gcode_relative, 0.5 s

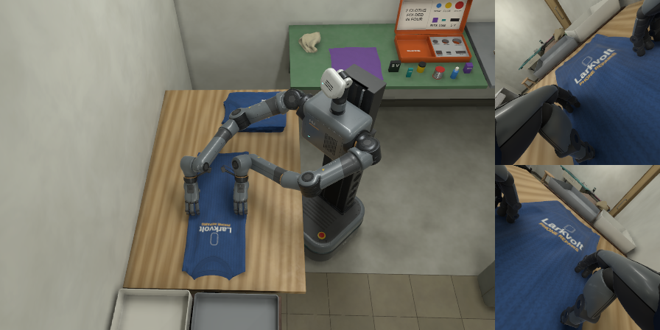R 707 -261 20, 2 1 -100, 69 73 2, 75, tips 17 1 123, 28 92 125, 6 92 125, -17 93 121. L 554 -121 19, 1 1 -100, -69 -72 -1, 75, tips 17 -1 124, 28 -92 125, 6 -92 124, -17 -93 121. Base. Camera 1140 707 1758, -36 -46 -81, -74 67 -5

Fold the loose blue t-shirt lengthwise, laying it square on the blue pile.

T1 G91 G1 X-0.3 Y-0.2 Z-2.3 A0.0 B0.0 C0.0 S73.0
T1 M100 (thumb) 0.5 2.5 0.1
T1 M100 (index) -0.5 -2.7 0.1
T1 M100 (middle) 0.0 -1.9 0.0
T1 M100 (ring) 0.0 -2.1 0.0
T2 G91 G1 X0.0 Y0.0 Z0.0 A0.0 B0.0 C0.0 S72.6
T2 M100 (thumb) 0.3 -2.4 0.0
T2 M100 (index) 0.0 3.4 0.0
T2 M100 (middle) 0.0 1.3 0.5
T2 M100 (ring) 0.5 3.1 0.0
